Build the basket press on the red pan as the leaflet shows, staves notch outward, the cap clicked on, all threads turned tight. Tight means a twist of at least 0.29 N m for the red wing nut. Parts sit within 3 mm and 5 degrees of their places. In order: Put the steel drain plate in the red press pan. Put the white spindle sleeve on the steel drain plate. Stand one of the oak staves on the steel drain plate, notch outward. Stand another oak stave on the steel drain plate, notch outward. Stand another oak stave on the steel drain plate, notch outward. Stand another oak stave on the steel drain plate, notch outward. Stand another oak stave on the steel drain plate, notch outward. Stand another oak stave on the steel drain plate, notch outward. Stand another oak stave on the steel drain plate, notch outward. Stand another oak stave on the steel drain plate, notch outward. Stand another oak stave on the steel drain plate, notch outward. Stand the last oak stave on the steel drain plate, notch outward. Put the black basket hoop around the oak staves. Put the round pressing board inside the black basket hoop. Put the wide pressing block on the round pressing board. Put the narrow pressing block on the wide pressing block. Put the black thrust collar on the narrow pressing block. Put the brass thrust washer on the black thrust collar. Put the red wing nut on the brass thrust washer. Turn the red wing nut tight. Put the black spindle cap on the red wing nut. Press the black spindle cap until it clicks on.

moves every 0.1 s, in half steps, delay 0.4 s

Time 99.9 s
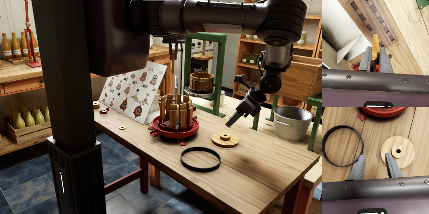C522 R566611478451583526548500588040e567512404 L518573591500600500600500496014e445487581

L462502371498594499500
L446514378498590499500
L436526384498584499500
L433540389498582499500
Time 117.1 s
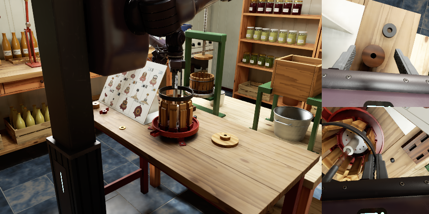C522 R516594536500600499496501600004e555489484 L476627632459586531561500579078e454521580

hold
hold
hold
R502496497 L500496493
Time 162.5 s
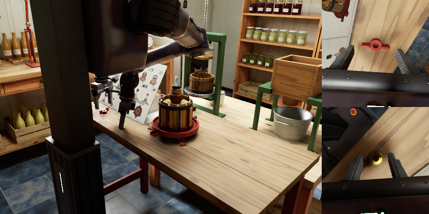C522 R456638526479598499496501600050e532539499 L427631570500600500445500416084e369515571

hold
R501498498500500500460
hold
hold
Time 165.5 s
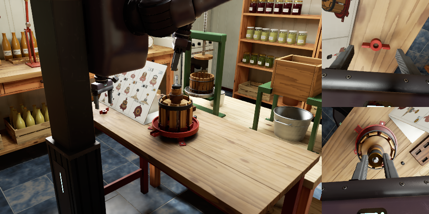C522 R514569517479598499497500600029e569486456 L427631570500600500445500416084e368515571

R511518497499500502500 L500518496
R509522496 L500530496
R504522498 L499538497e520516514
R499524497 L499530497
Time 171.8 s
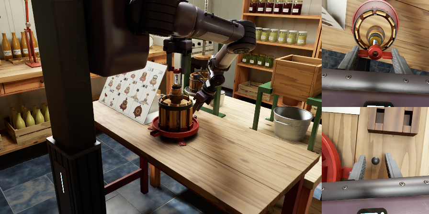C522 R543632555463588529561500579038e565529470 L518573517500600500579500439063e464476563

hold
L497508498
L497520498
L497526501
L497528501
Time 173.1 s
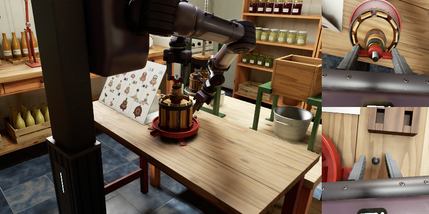C522 R543632555463588529561500579038e565529471 L518582517500600500579500439063e468482563

L497502501500590500500
L496502500500592500500
L496500500500594500500
L496500500500586500513
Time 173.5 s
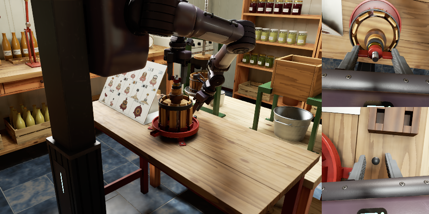C522 R543632555463588529561500579038e565529471 L518582517499600500565500424063e468481563

L497500501500552500500
L497500501500518500500
hold
L493496500
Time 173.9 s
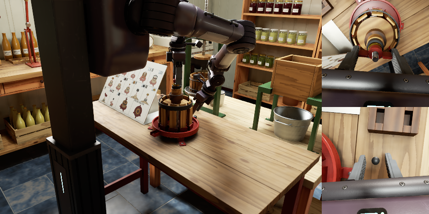C522 R543632555463588529561500579038e565529471 L518582517499600500502500400063e468475559

L476484502
L463474508499500497500e466478515
L468480539
L483492569500500500500
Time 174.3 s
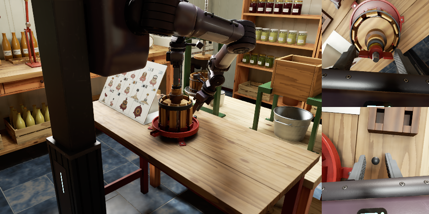C522 R543632555463588529561500579038e565529471 L518582518499600500487500401076e468474558

L503500571
L518500557
L535500535
L547500515
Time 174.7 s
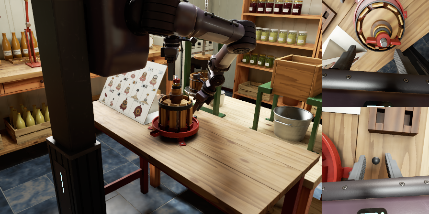C522 R543632555463588529561500579038e565529470 L512578523500600500487500401076e461470562

L547498490
L545498471
L527498453
L504500445
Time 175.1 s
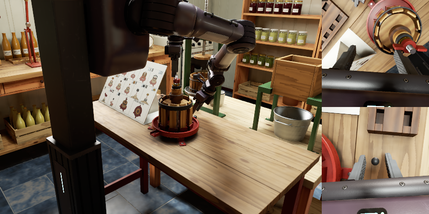C522 R543632555463588528561500579038e565529471 L518579535500600499486499401077e458471564

L480500451
L459500460
L446498482e479492516
L441498505e469490521
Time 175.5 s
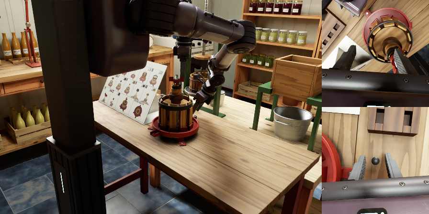C522 R543632555463588529561500579038e565529470 L525579528499600500486500401075e466473559

L451500529
L467502548
L492500553
L517500550
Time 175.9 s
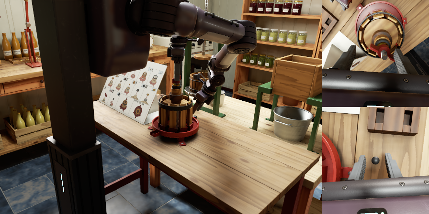C522 R543632555463588529561500579038e565529470 L518579522500600500487500401076e465472559

L538500534
L551500516
L551498488
L542498467
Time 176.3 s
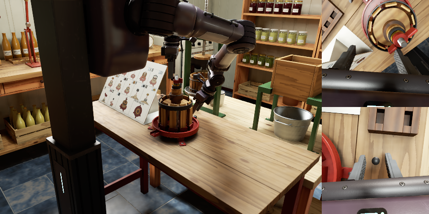C522 R543632555463588529561500579038e565529470 L513579531500600500486500401077e458471565

L519498451
L497500445
L474500453
L455500462e491492504
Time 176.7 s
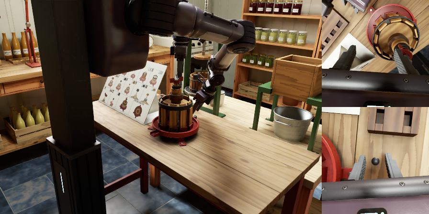C522 R543632555463588528561500579038e565529471 L524579533499600500486500401076e463473562

L445498487
L443500511
L455500534
L473500551
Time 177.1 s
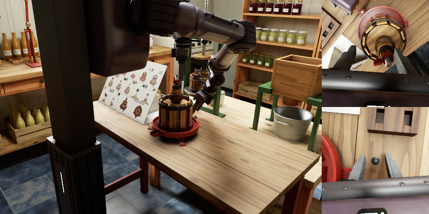C522 R543632555463588529561500579038e565529470 L522579523500600500487500401076e467473558

L499500553
L523500548
L543500530
L552500507
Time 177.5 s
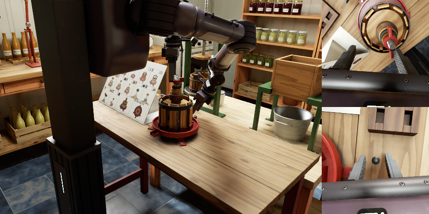C522 R543632555463588529561500579038e565529470 L513579526500600500487500401077e460471563

L548500482
L538498462
L517498447
L493498445
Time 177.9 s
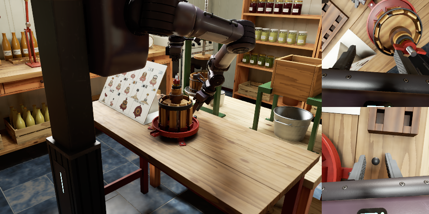C522 R543632555463588528561500579038e565529471 L519580535500600499486499401077e459472565

L469500454
L451500469e489494507
L442500492e476490518
L443500518
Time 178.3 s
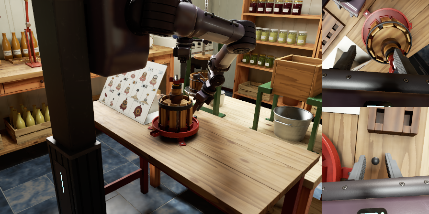C522 R543632555463588529561500579038e565529471 L525580527500600500486500401075e466474559

L458500540
L479500552
L508500551
L529500545
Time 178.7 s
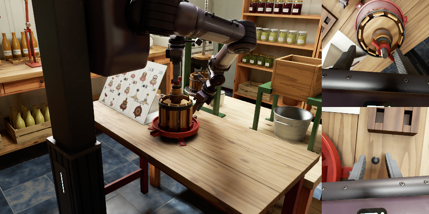C522 R543632555463588529561500579038e565529470 L516580522500600500487500401076e464472560

L546500524
L552500502
L546498476
L534498457
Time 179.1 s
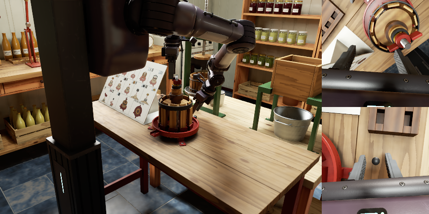C522 R543632555463588529561500579038e565529471 L514580532500600500486500401077e458472566

L511498446
L486500445
L463500456
L451500469e486492508
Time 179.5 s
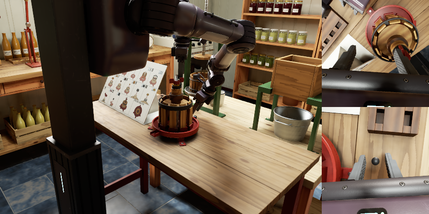C522 R543632555463588528561500579038e565529471 L524580531499600500486500401076e464474562

L462498473
L479498472
L492498482
L497500494
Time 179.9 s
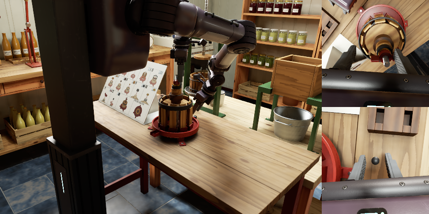C522 R543632555463588529561500579038e565529471 L521580522500600500487500401076e467474559

hold
hold
L496502500500456500500
L496502500500414500500
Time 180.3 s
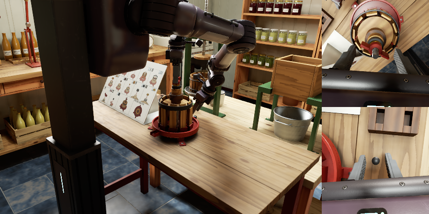C522 R543632555463588529561500579038e565529470 L517580517500600500487500401076e466473559

L497504501500400500500
L497504501500398500500
L498502499500398500500e504526514
L498502499500398500500
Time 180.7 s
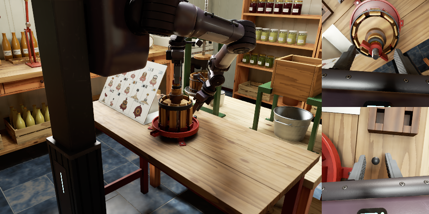C522 R543632555463588529561500579038e565529471 L517581517500600500510500400076e467475559

L498504499500398500500
L496504500500398500500
L497502501500398500500e501508503
L498502499500400500500e502498497
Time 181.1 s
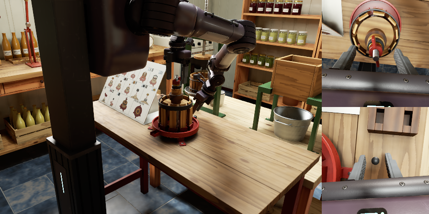C522 R543632555463588529561500579038e565529471 L518582517500600500577500436076e467481563

L497502498500398500500
L497504498500398500500e503506499
L497504501500398500500e502498497
L497502501500406500460e502504501
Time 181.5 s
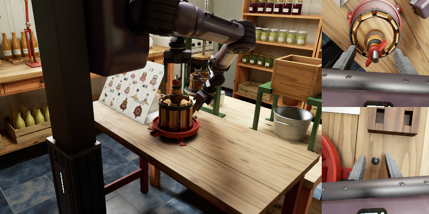C522 R543632555463588529561500579038e565529471 L518583518500600500600500508076e468486566

L498500499500442500460
L498500499500480500460
hold
hold
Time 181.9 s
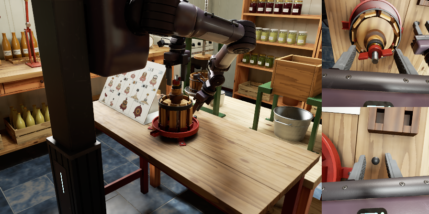C522 R543632555463588529561500579038e565529470 L517584517500600500565500576076e468487566

L496498500500500500460
L497498501500500500490
L497498501500500500490
L497498501500508500490
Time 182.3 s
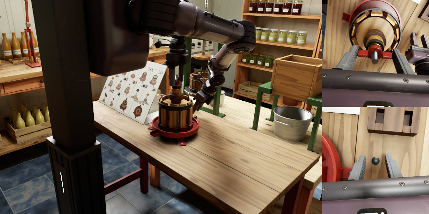C522 R543632555463588529561500579038e565529471 L517584517500600500552500586064e469488566

L497498501500546500500e500484493
L497498501500586500500
L497498501500604500500
L497498501500608500500e497470485
L497498501500606500500
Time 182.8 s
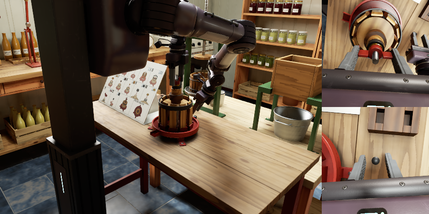C522 R543632555463588529561500579038e565529471 L517584517500600500553500585063e469488566

L497498501500606500500
L497498501500606500500e499468481
L497498501500602500500
L497498501500578500500
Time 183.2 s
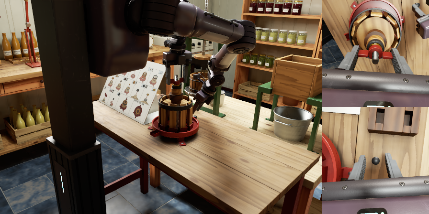C522 R543632555463588529561500579038e565529471 L518584517500600500596500527063e468482563

L497498501501554498500
L497498501501544498500
L496498500500540500500
L495498497500526500500
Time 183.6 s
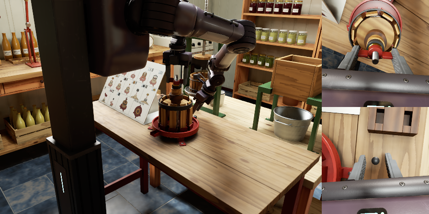C522 R543632555463588529561500579038e565529471 L518584517499600500587500451063e468475559

hold
hold
L496498500500502500511
hold
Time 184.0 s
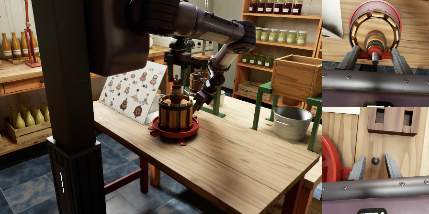C522 R543632555463588529561500579038e565529471 L518584518500600500566500424064e468473557

hold
hold
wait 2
L497498501498494499500
L497498501500460500500e500508507
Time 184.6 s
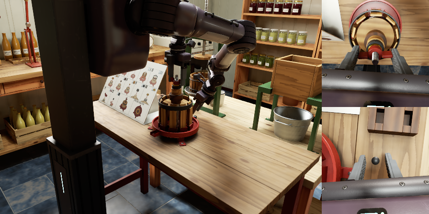C522 R543632555463588529561500579038e565529471 L518584517500600501563500422063e468473557

L497500498500424500500
L497500498500408500500
L497500501500412500472e503524515
L497498501501446498500
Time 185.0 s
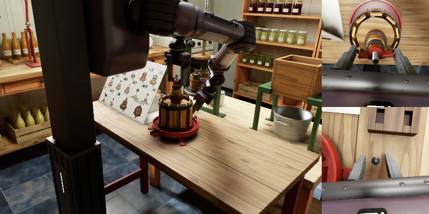C522 R543632555463588529561500579038e565529471 L518584517500600500564500423074e468473557

hold
L497498498500498500500
hold
L498500499
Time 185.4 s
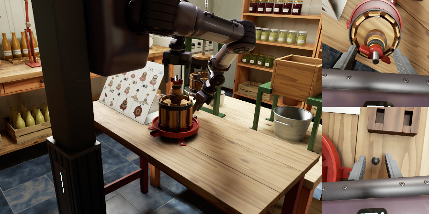C522 R543632555463588529561500579038e565529471 L517584518500600500597500475074e468477560

hold
hold
L496498500500502500500
L496498500500512500500
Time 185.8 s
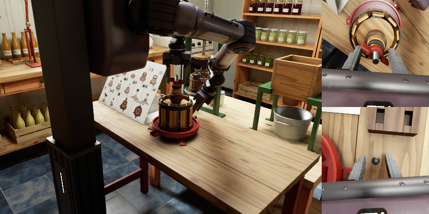C522 R543632555463588529561500579038e565529471 L517584517500600501598500483047e468478560

L498498499500520500500
L498500499500524500500
L498500499500524500500
L498500499500518500500
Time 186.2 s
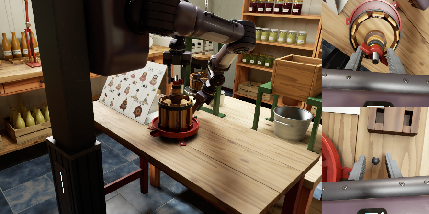C522 R543632555463588529561500579038e565529471 L517584517500600501598500482046e468478560

hold
hold
R498506499
R497516498
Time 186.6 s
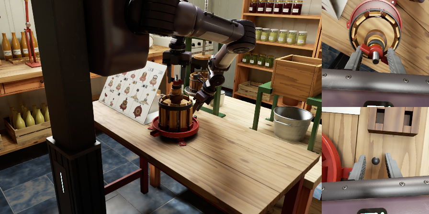C522 R543632555463588529561500579038e565529471 L517584517500600500595500468048e468477560

R498526496
R498530499
R497524501
R498516499500500500462 L497500501501506498527
